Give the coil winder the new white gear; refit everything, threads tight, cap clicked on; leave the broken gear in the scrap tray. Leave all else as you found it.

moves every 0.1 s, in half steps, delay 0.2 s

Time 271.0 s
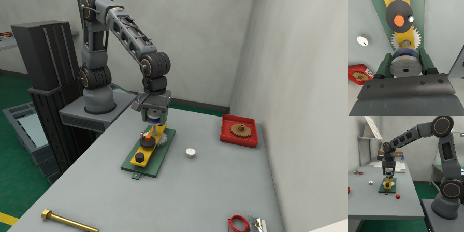C531 R488590389500600501403500526057e433507444

R502500501
hold
hold
R500508500
R500516500
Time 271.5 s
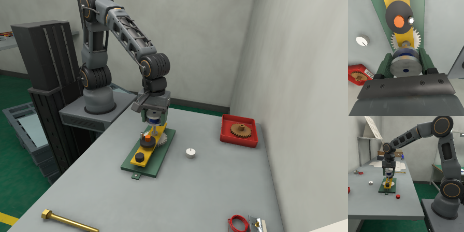C531 R488590389500600500403500526057e433507444

R500520500
R500520500
R500512500
hold
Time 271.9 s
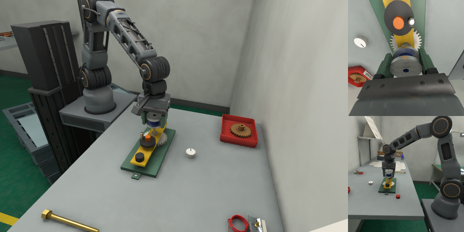C531 R488594389500600501403500526057e434508443

hold
R500510500
R500520500
R500524500
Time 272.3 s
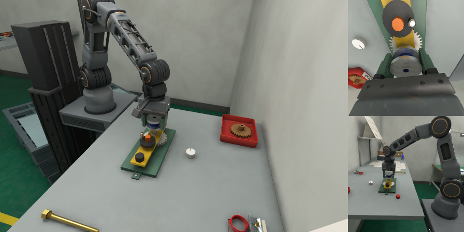C531 R488595389500600501403500526057e435508442

R500524500
R499522502
R500518500
R500510500
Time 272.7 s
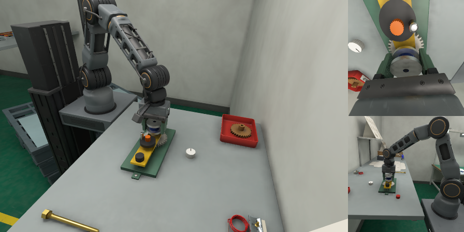C531 R488600389500600501403500526057e436509441

hold
hold
R500502500500500500511
hold
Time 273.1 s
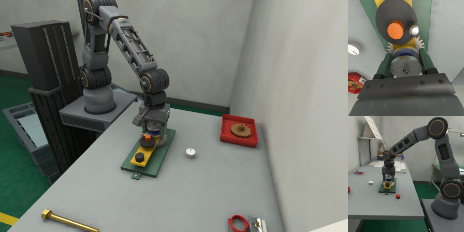C531 R488602389500600500403500526057e437510440

hold
hold
hold
hold
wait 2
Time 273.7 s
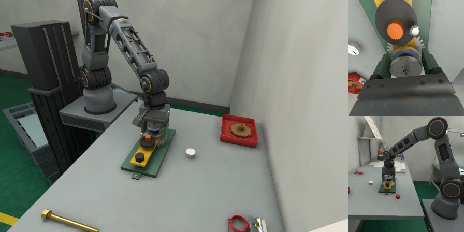C531 R488602389500600500403500526068e437510440

R500462500
R500428504500500500474
R491432532500494500500
R484460563500486500500
R479494583500480500500
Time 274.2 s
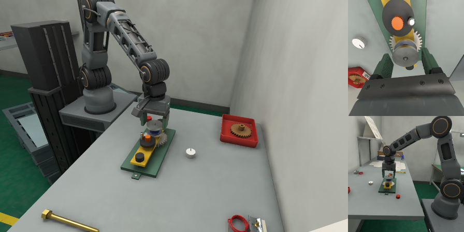C531 R487591392500600500403500524068e432507445

R477522591500480500500
R477540591502480501500
R476548588502480501500
R478554585500482500500
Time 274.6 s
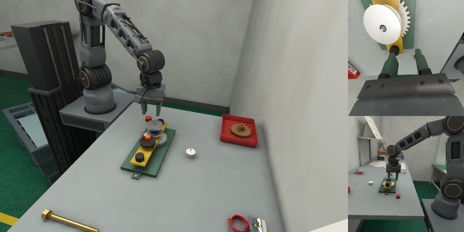C531 R483595411500600500400500510042e424503455

R481558575500484500500
R487554550502488501500
R492544525502494501500
R497524510
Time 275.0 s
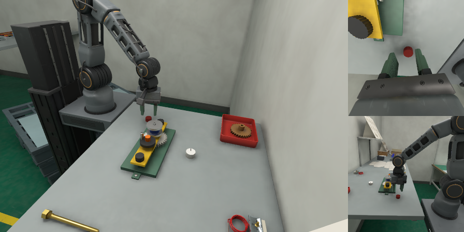C531 R479607427500600500400500498042e423503458

hold
R500500500
hold
R501502498
R501510498
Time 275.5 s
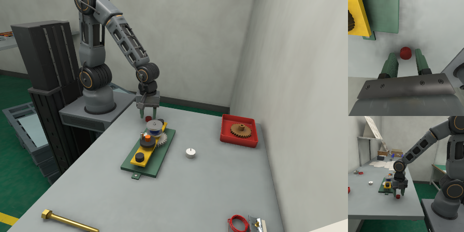C531 R478610428500600500400500497042e424503458

R500520500
R500524500
R500522500
R500512500
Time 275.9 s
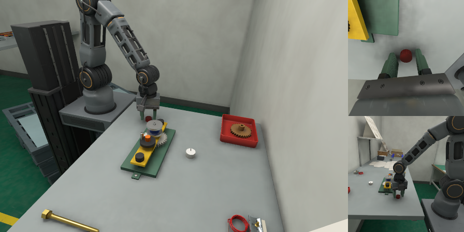C531 R478614428500600500400500497042e427504456

hold
hold
R500500500500498500460
R500500500500498500460
R500500500500500500460
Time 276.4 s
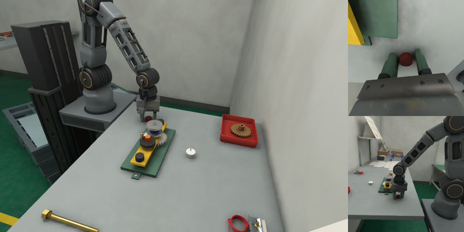C531 R478615428500600500400500497042e428504456

hold
R500500500500500500460
hold
hold
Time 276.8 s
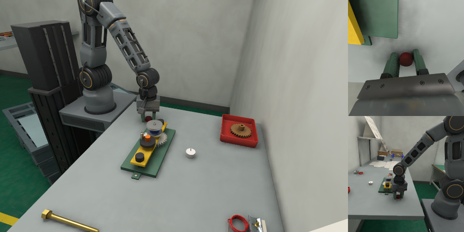C531 R478615428500600500400500496031e428504456

hold
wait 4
R501478494
R504454486
R509440466
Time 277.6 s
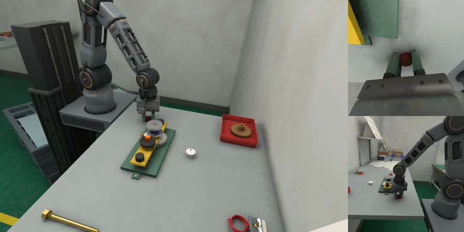C531 R478615428500600500400500496027e427504456

R515436444500498500500
R519436428
R520438423500498500500
R522444420
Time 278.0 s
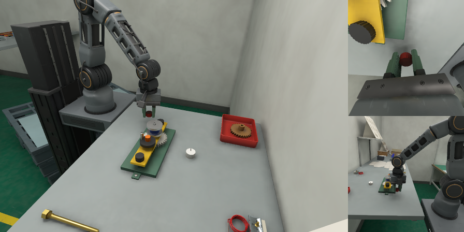C531 R481601419500600500400500495027e424503456

R524452416500498500500
R523462414
R521474417497498501500
R517498440497498501500
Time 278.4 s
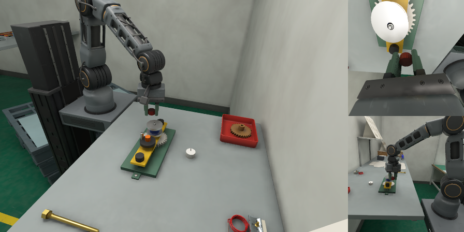C531 R485591403500600501400500494027e427504452

R510518467
R504516486
hold
hold
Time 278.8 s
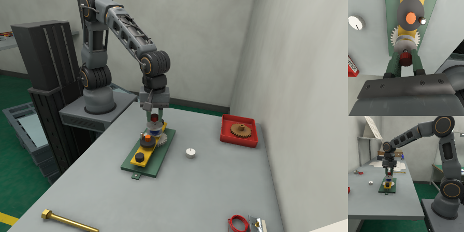C531 R488590390500600500400500493027e433507444

hold
R500504500
R500508500
R500510500
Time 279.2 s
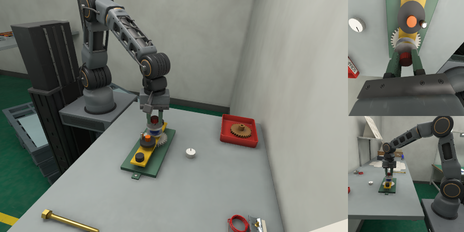C531 R488590389500600500400500493027e433507444

R500510500
R500506500
hold
hold
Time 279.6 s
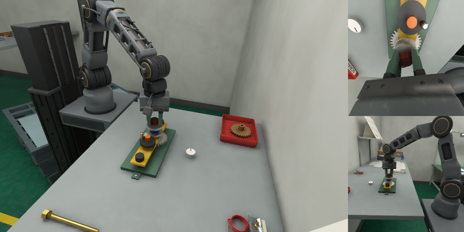C531 R488592389500600500400500493027e434508443

R500504500500544500500
R500504500500590500500
R500504500500608500500
R500504500500610500500
R500504500500610500500
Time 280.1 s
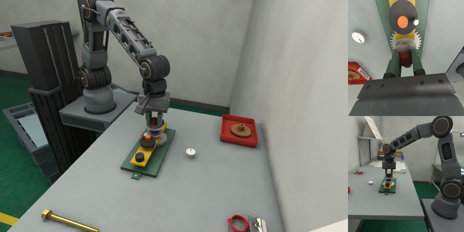C531 R488592389500600500406500535027e434508443

R500504500500608500500
R502504501497608501500
R502504501497610501500
R502504501500610500500
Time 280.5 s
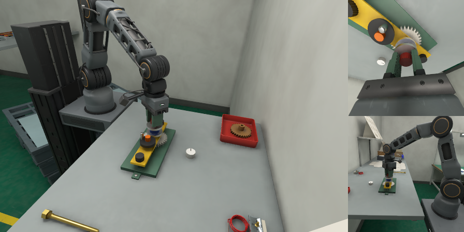C531 R488592390500600500462500592027e434508443

R502504501500610500500
R501504498498610499500
R501504498497608501500
R501504498499608502500
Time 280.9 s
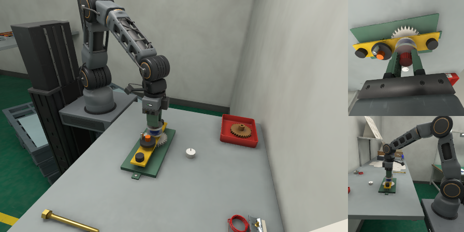C531 R488592390500600500542500591027e434508443

R501504498497610501500
R501504498497610501500
R501504498499610502500
R501504498499610502500
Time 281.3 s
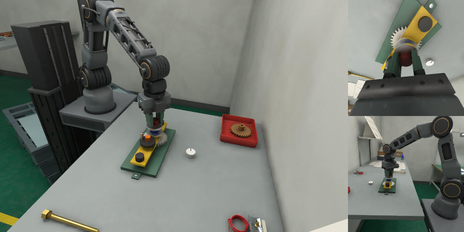C531 R488592390500600500595500531027e434508444

R501504498499610502500
R501504498499610502500
R501504498499608502500
R501504498499608502500
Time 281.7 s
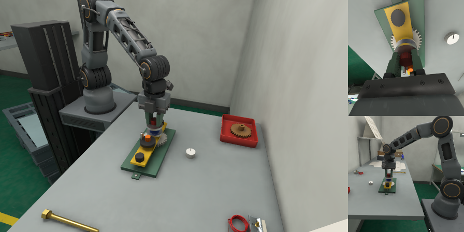C531 R488592390500600500587500452027e434508443

R501504498499610502500
R501504498499610502500
R500504500499610502500
R500504500500610500500
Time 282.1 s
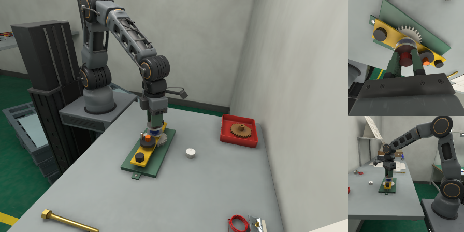C531 R488592390500600500534500406027e434508443

R500504500500602500500
R500504500499564502500
hold
R500502500500504500500
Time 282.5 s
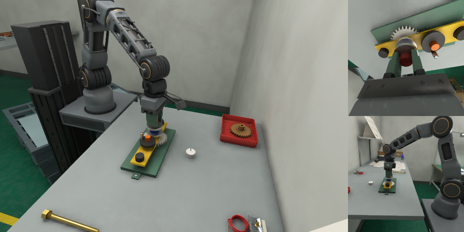C531 R488592390500600500451500413027e434508443

hold
hold
R500504500500500500510
R500504500500500500507
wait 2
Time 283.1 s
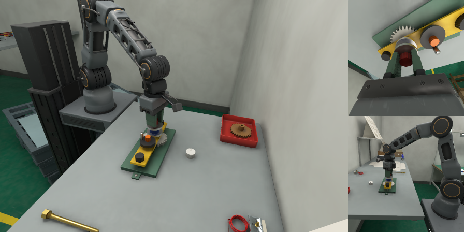C531 R488592389500600500448500415027e434508443

R500500500499494502500
R500498500500454500500
R500498500500412500500
R500500500500394500500
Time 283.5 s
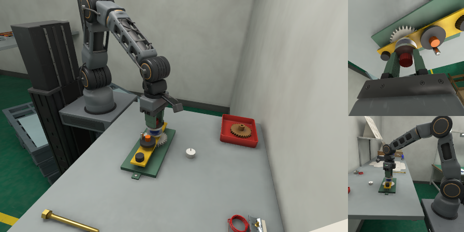C531 R488592390500600500453500412034e434508443

R500500500500392500500
R500500500502392501500
R500498500502390501500
R500500500501390498500
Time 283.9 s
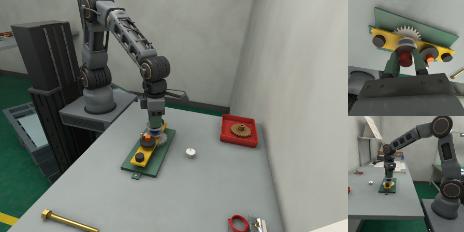C531 R488592390500600500540500408034e434508443

R500500500501392498500
R500500500502392501500
R501500498502390501500
R500500500500390500500
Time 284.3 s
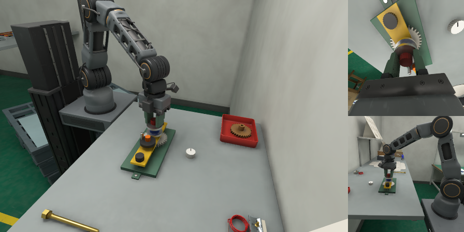C531 R488592390500600500595500468034e434508443

R500498500500390500500
R500498500500390500500
R500500500502392501500
R500500500502392501500
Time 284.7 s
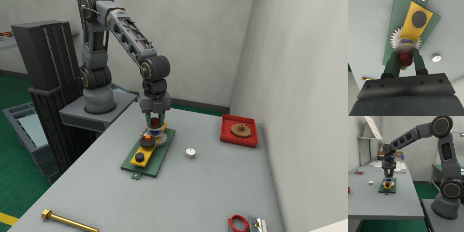C531 R488592389500600500592500540034e434508443

R500500500501390498500
R500500500501390498500
R500500500500392500500
R500500500500392500500
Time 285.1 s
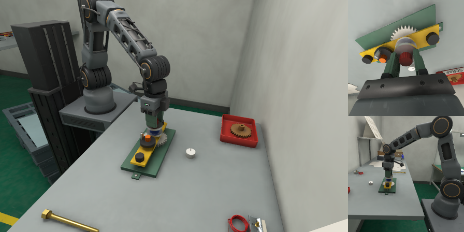C531 R488592389500600500523500597034e434508443

R500500500500390500500
R500500500500390500500
R500500500502390501500
R500500500502390501500
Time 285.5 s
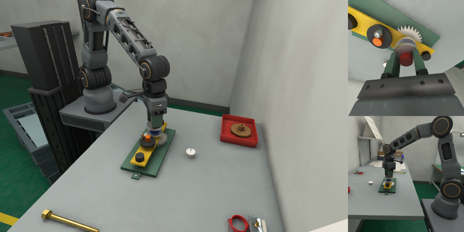C531 R488592389500600500443500582034e434508443

R500500500500392500500
R500498500500392500500
R500498500500390500500
R500500500501390498500
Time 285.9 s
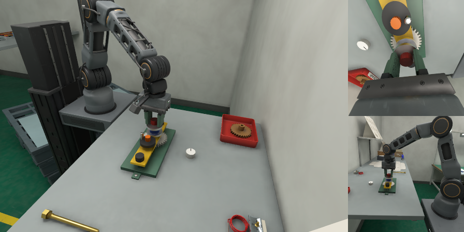C531 R488592390500600500401500514034e434508443

R500500500501400498500
R500500500500438500500
R500500500500478500500
hold
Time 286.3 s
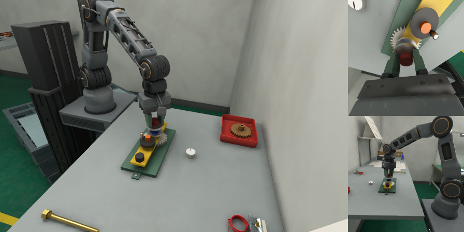C531 R488592389500600500415500448034e434508444

R500500500500500500466
hold
hold
hold
hold
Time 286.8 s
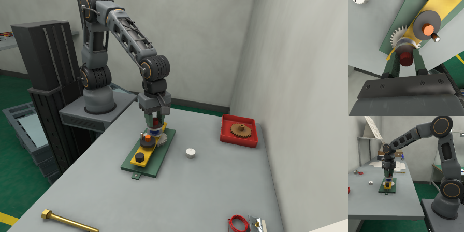C531 R488592390500600500416500446033e434508444

hold
R500500500500508500500
R500500500500546500500
R500500500500588500500
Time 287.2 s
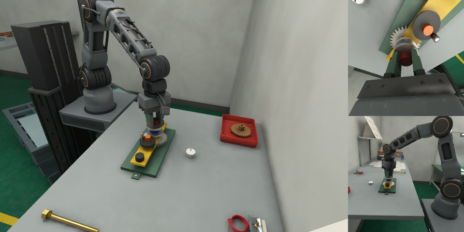C531 R488592389500600500414500448027e434508444

R500500500500606500500
R500500500499610502500
R500500500499610502500
R502500501500610500500
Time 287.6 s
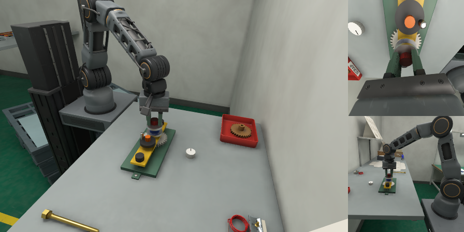C531 R488592389500600500402500520027e434508443

R502500501499610502500
R502500501499608502500
R502500501500608500500
R502500501500610500500
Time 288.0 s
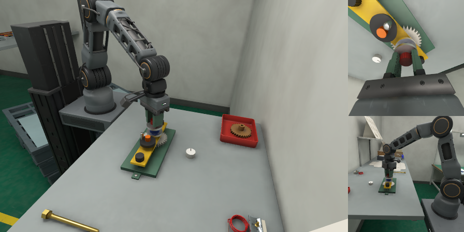C531 R488592389500600500440500580027e434508443

R502500501500610500500
R503500499500608500500
R503500499499610502500
R503500499499610502500
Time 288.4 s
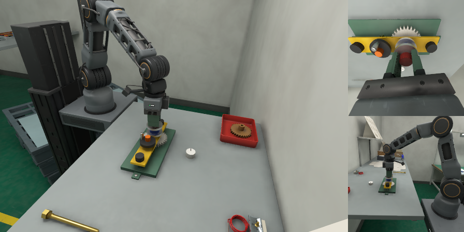C531 R488592390500600500529500596027e434508443

R501500498497610501500
R501500498497608501500
R501500498497610501500
R501500498497610501500
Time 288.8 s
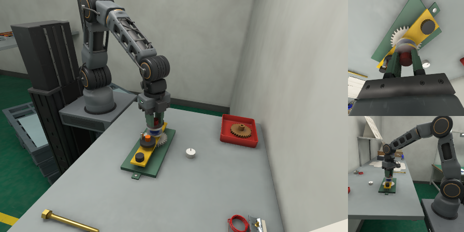C531 R488592390500600500590500543027e434508443

R501500498499610502500
R501500498499608502500
R501500498499608502500
R501500498499610502500
